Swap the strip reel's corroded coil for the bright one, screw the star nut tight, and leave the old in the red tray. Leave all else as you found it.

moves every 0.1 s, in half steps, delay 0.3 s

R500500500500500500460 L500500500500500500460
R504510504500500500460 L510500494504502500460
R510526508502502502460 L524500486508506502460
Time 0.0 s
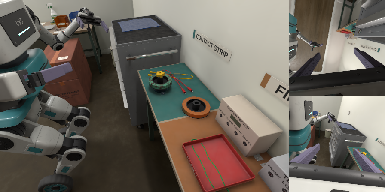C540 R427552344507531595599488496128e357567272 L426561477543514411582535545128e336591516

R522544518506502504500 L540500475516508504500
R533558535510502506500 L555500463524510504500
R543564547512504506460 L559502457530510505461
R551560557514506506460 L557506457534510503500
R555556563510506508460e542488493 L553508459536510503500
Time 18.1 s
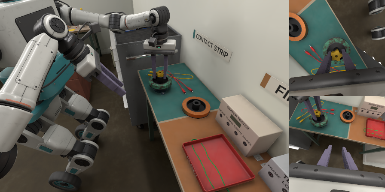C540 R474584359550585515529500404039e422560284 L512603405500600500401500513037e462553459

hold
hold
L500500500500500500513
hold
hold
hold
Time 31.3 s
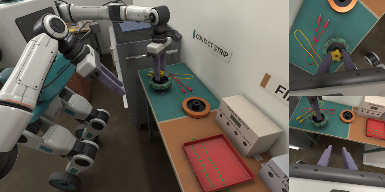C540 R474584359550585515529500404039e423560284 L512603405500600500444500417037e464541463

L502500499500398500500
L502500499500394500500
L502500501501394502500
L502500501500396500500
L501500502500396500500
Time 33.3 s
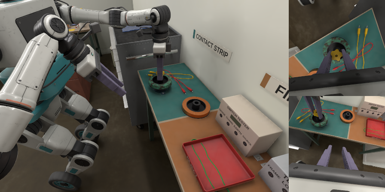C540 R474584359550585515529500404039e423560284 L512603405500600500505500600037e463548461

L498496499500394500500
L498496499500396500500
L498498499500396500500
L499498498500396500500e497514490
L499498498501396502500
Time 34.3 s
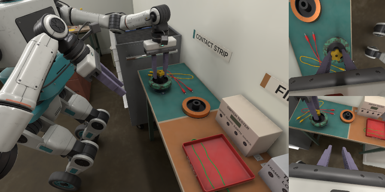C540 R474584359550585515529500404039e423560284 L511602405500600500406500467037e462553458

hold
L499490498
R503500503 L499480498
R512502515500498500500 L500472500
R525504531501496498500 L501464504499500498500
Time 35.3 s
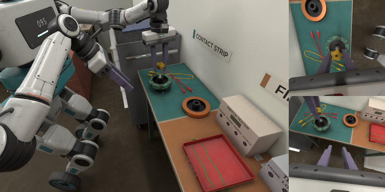C540 R482585368551584517532500405039e428561289 L512591407504600500405504468037e463549460

R567508580503494495500 L517462570500516469500
R567512580502492493500 L517464570502516468500
R564516578502492493500 L516464568502516468500
R561524573502494493500 L515464566500514469500
R552532563503494495500 L514466560501514473500
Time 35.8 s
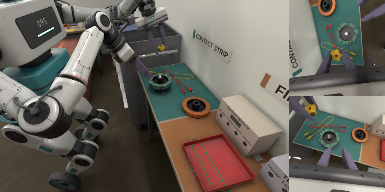C540 R500587390553582522538500408039e441562308 L516578425533594497407532481037e460548482

R534534541503496495500 L510476545501510479500
R517530518 L505484526501506487500
R505518505 L501492512500502494500
L501498504
hold
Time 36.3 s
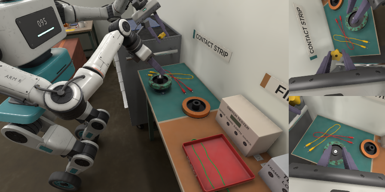C540 R513595406555580525543499410039e446563323 L520570441555583493416554492037e450549502

R500500500
hold
hold
L502500499
L502502499
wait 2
R500502500
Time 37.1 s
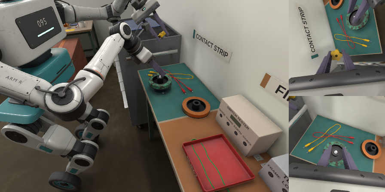C540 R513597406555579526543500410039e445565323 L520569442556582493417556493037e449549504

R501512502
R501526502
R501534502
R500538500
R500536500
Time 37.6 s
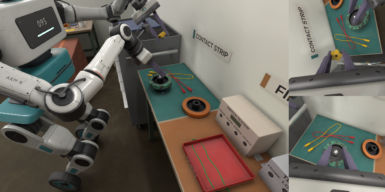C540 R513599406555579526543500410039e445565323 L520570442556582493417556493037e449550504

R499528498
R499514498
hold
hold
R500500500500498500461
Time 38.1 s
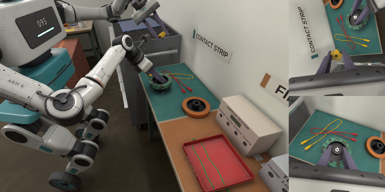C540 R513608406555579526543500410039e443569323 L520570442556582493417556493037e449550504

hold
hold
hold
hold
hold
hold
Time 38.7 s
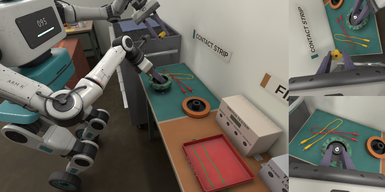C540 R513608406555579526544500410030e443570323 L520570442556582493417556493037e449550504

hold
R500480500
R500460500
R501430502
R501412498501502498500
R506412482501504498500
R511428464501506498500
R522454436501512498500
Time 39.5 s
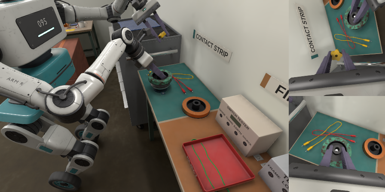C540 R513597406554580526543500410030e445564323 L520570442556582493417556493037e449550504

R529478416499516498500
R534490402499518498500
R534494400501518498500
R533496398501518498500
R534498400499518498500
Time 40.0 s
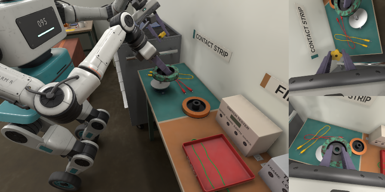C540 R519588390556580520534500406030e445560317 L520570442556582492417556493037e449550504

R534498400499520498500
R532498401499520498500
R531498399499518498500
R531498399499518498500
R533498398499520498500
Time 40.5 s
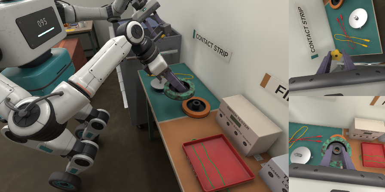C540 R529589362560580510516500401030e440559304 L520570442556582493417556493037e449550504

R532498401499520498500
R532498401499518498500
R530502401499518498500
R531512405499518498500
R527524414499516498500
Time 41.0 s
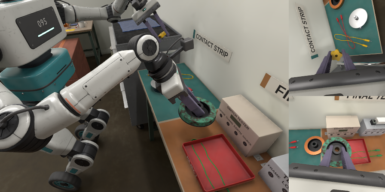C540 R539591333560580499498500400030e436558297 L520570442556582493417556493037e449550504

R521540430499514498500 L498498501
R515550446499510498500
R507546473
R502530491498502499500
R499512504
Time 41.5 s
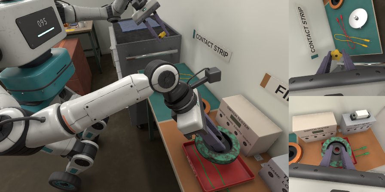C540 R546600309560580490483500401030e435558295 L520570441556582493417556493037e449550504

hold
hold
hold
R498490501
hold
R498488501
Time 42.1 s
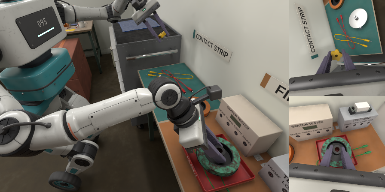C540 R547608307559580488481500402030e434561297 L520570441556583493417556493037e449550504

hold
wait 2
R498506501
R496522501
R497528503
R499520502
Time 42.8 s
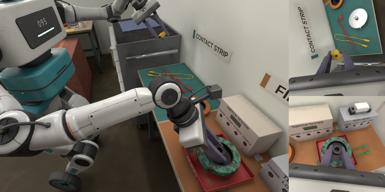C540 R547607307560579488481500402030e434561297 L520570441556583493417556493037e449550504

R496512501
R498514501500500500510
R500506500500500500509
hold
hold
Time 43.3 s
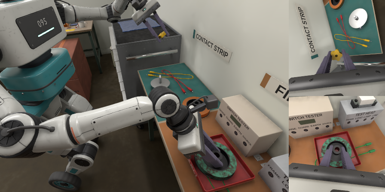C540 R547615307559580488481500402030e434564297 L520570442556583493417556493037e449550504

hold
hold
hold
hold
hold
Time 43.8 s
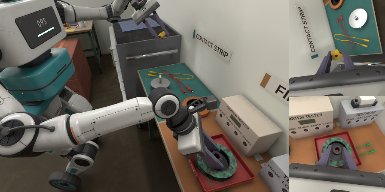C540 R547615307560579489481500402039e434564298 L520570442556582493417556493037e449550504

hold
hold
R500504500
hold
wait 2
R498484501
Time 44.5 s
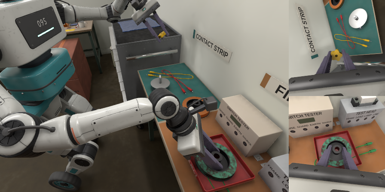C540 R547616307559580488481500402039e434564298 L520570442556582493417556493037e449550504

R499466502
R501448512500498500500
R501442529500496500500
R502454553500492500500
R503472580500486500500
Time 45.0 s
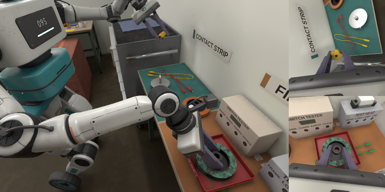C540 R547613307559580488481500402039e434563297 L520570442556582493417556493037e449550504

R502492593500484500500
R503502596500484500500
R503506598500484500500
R503506598500484500500
R501508597500484500500
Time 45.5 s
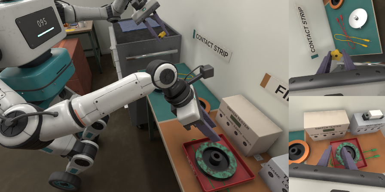C540 R547603324561579494491500400039e437560300 L520570442556582493417556493037e449550504

R500508595502484499500
R502506593502484499500
R502506584500486500500
R502504562500490500500
R502502539500492500500
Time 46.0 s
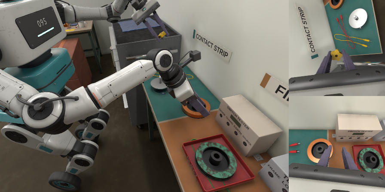C540 R548605351561579504506500400039e442561311 L520570442556582493417556493037e449550504

R500502516
hold
R500500500
R500500500
R500502500
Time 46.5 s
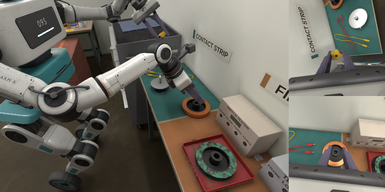C540 R548606366560579509515500401039e445561319 L520570442556582493417556493037e449550504

R498512501
R498526501
R500536500
R500538500
R500534500
R500526500
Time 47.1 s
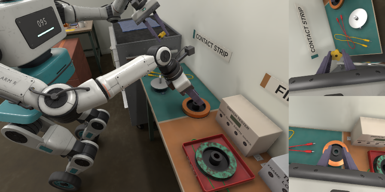C540 R548609366560580509515500401039e445563319 L520570442556582493417556493037e449550504

R500514500
hold
hold
R500500500500500500461
hold
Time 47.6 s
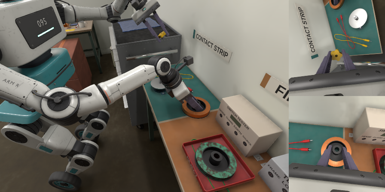C540 R548616366560579509515500401039e444566320 L520570442556582493417556493037e449550504

hold
hold
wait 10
R500498500
hold
hold
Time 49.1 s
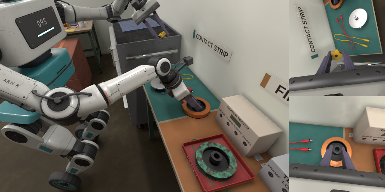C540 R548617366560579509515500401030e444566320 L520570442556582493417556493037e449550504

R502482499
R500462500
R501426504
R497400511
R481394524501496498500
R467406538501492498500
R453424556501488496500
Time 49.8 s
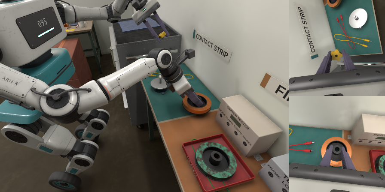C540 R548608367559580509515500401030e445563320 L520570442556583493417556493037e449550504

R443448567501484498500e500502500
R437466575501484498500e500510506
R434478578499484498500e500506508
R432486578499482498500
R432490578502484499500
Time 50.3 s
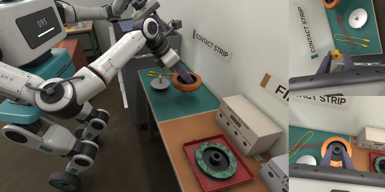C540 R536589380558580515525500403030e446557318 L520570442556583493417556493037e449550504

R435494573502484499500
R441496567502484499500
R457504547500490500500
R472508528502494499500
R489502511
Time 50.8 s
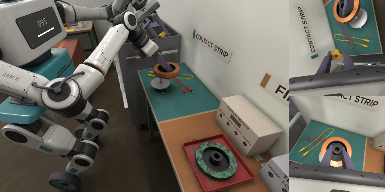C540 R518588401556580524540500408030e447560322 L520570442556582493417556493037e449550504

R497494503
R500492500499500498500
hold
R498496499
R498508499
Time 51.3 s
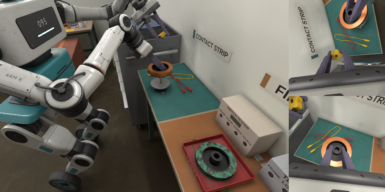C540 R513590406554580526543501410030e446562324 L520570442556582493417556493037e449550504

R496524499
R496532499
R498532501
R498532501
R498532501
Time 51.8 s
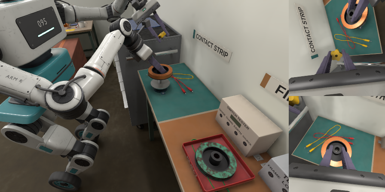C540 R513595406554580526543500410030e446563324 L520570442556582493417556493037e449550504

R498530499
R498522501
R498514499
R500514500499500498510
R500506500499500498509
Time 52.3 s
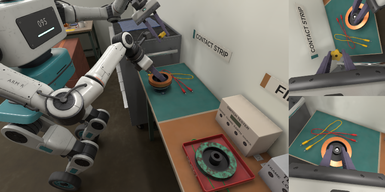C540 R513606406554580526543500410030e443569323 L520570442556583493417556493037e449550504

hold
hold
hold
hold
hold
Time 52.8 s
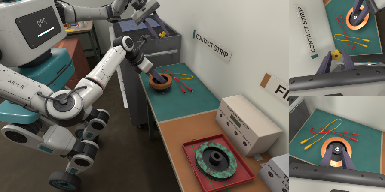C540 R513608406555579526543500410038e443570323 L520570442556582493417556493037e449550504

hold
hold
R499484498
R499462498 L499500498
R494440493501502502500 L497506488499498504500
R486430485 L494514477499496513500
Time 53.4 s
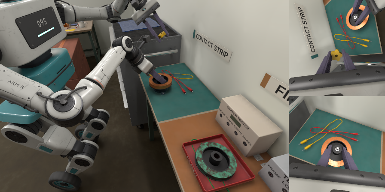C540 R513608406555579526543500410039e442570323 L520570442556582493417556493037e449550504

R470436465499502502500 L491524459501490520500
R454452444499504504500 L488532445500486525500
R442468430499506504500 L486536438499486529500
R436478422497508505500 L485538434500486531500
R433486418498508507500 L484538432500484531500
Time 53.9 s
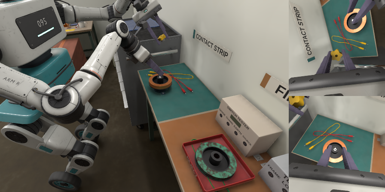C540 R510593402555580525542500409039e444564320 L519573437549587494413548489037e453549497

R431490419498508507500 L485538434500484531500
R431492419498508507500 L485542436499486529500
R433492418498506507500 L486544438499486527500
R434492422498506507500 L488546447498488523500
R439494427497506505500 L489546459499492519500
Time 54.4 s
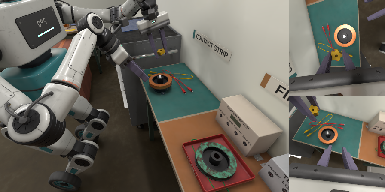C540 R492586381553582521536501407039e437563302 L515584418521598500405520476037e461549475

R453496446497506505500 L494542477499494511500
R470498465497504505500 L499534490
R485500483 L499520498
L500506500
R499500498
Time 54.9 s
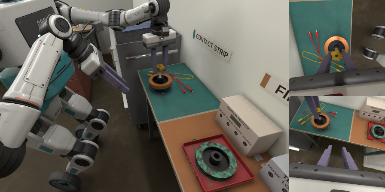C540 R476584361551584516530500405039e424561285 L511596405500600500406500466037e463550459

hold
hold
L500504500501500502500
L502512499502500501500
L502514499
L500512500
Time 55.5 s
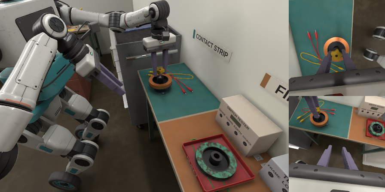C540 R474584359550585515530500405039e423560284 L511599405500600500406500466037e462551459

L500512500
L500512500
hold
hold
hold
